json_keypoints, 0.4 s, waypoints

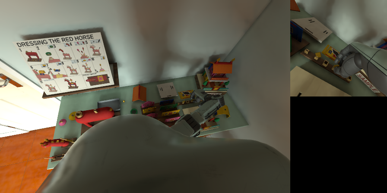R 387 -582 45, 6 -1 -100, 99 -14 6, 11, tips 19 41 148, 31 72 149, 8 71 150, -13 48 80. Base. Head -19 60. Camera 93 -22 910, 47 -16 -87, -33 -95 0
{"arm": {"points": [379.7, -580.8, 165.1, 371.8, -579.5, 44.3, 402.8, -583.9, 46.3], "thumb": [19.5, 41.1, 148.5], "index": [30.8, 72.1, 149.5], "middle": [8.3, 71.1, 149.8], "ring": [-13.3, 48.5, 79.9]}, "base": [0.0, 0.0, 0.000], "head": [-0.333, 1.054]}

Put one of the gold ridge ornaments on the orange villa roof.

{"arm": {"points": [378.9, -580.6, 156.8, 377.3, -580.5, 36.4, 397.6, -583.3, 37.8], "thumb": [19.5, 47.7, 148.5], "index": [30.8, 65.6, 149.5], "middle": [8.3, 62.7, 149.7], "ring": [-13.3, 49.0, 79.6]}, "base": [0.2, 0.0, 0.000]}
